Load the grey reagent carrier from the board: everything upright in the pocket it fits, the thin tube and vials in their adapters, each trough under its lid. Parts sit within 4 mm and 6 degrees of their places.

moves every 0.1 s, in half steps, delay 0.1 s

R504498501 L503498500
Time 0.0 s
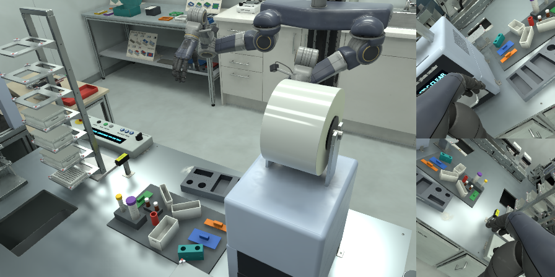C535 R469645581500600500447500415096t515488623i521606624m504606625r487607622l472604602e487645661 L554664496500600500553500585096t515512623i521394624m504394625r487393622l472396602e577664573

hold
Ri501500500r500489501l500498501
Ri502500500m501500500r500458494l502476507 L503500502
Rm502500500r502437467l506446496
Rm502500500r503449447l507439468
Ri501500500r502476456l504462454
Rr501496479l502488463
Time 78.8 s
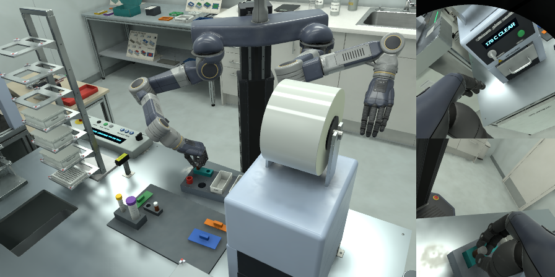C535 R472709509505600503598495521005t515535624i524557625m506553625r490543556l478542551e418655569 L612651476500600500548500588096t515512623i521394624m504394625r487393622l472396602e558621506

Rt500498500i500502500m500503500
Rt500496500i500503500m500504500
Rt500495500i500505500m500506500
Rt500491500i500509500m500513500r500500503l500500503
Rt500495500i499507500m500511500r500499504l500499504
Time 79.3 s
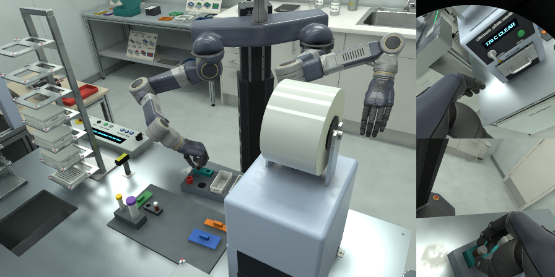C535 R472709509505600503598495521018t515529624i525564626m506561625r490543557l478542552e418655569 L612651476500600500548500588096t515512623i521394624m504394625r487393622l472396602e558621506

Rr500498507l501498506
Rr500499504l500499503
Rr500500503
Rr500500502l500500502
Rr500500502
hold
Rr500499501
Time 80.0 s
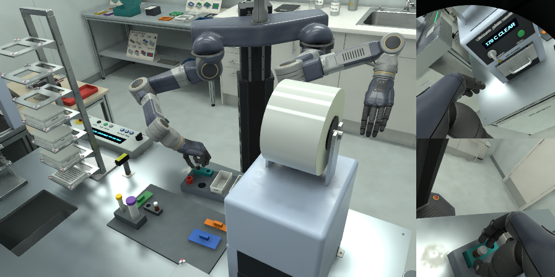C535 R472709509505600503598495521027t515526624i524568626m506568625r490541565l478540558e418655569 L612651476500600500548500588096t515512623i521394624m504394625r487393622l472396602e558621506

R503496502r500499501l501499501
R503484502
R496470495r500500501
R475464470499504502500
R454466444499510502500e494478465
R442478428499512502500t500499500e496478454
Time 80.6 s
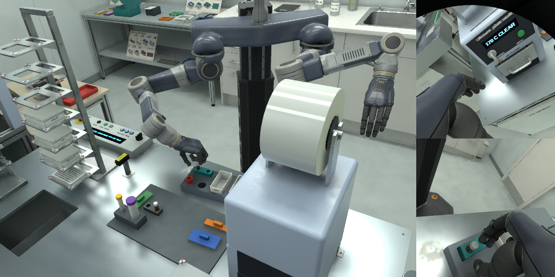C535 R466702502504600503598496517027t515526624i524568626m506568625r490541566l479539559e417651565 L612651476500600500548500588096t515512623i521394624m504394625r487393622l472396602e558621506

R437490418498514503500e500482444
R434496416498514503500e504486442
R434498419498514503500e508488438
R434502419498514503500e511488433
R434508419499514504500e518490428
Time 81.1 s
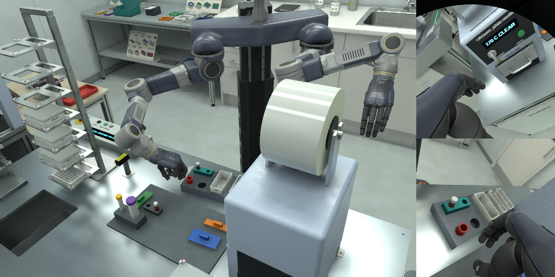C535 R448701479503600501600497504028t515525624i524568626m506568625r490541566l479539559e419647549 L612652476500600500548500588096t515512623i521394624m504394625r487393622l472396602e558621506

R438514424499514504500e522490426
R446520433498512503500
R465524457498508503500
R483522479
R494514495
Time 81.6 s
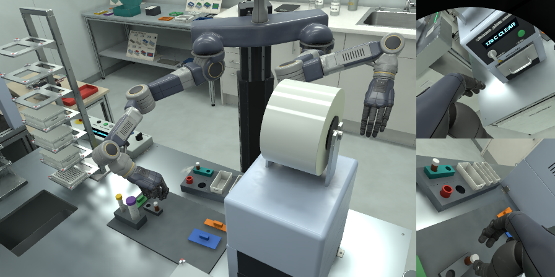C535 R435706463502600501600499495028t515525624i524568626m506568625r490541566l479539559e424647534 L612652475500600500548500588096t515512623i521394624m504394625r487393622l472396602e558621506

hold
hold
hold
R502504501
R502510501
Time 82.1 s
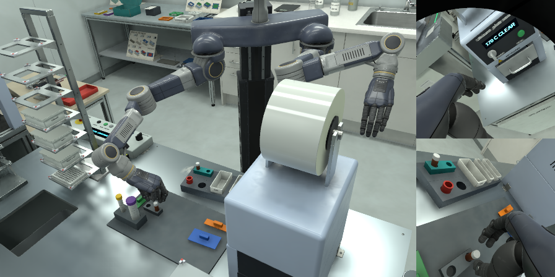C535 R435707463501600500600499495028t515525624i524568626m506568625r490541566l479539559e425648534 L612651476500600500548500588096t515512623i521394624m504394625r487393622l472396602e558621506

R503520502
R503526502
R503522502
R502514501
hold
